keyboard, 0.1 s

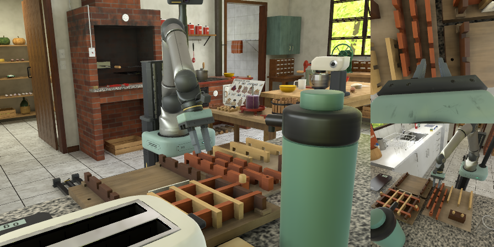R 48 313 1017, 22 93 -30, -81 0 -59, 32. Base. Camera 395, -1 22 98, 100 3 0

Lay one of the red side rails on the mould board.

> f1
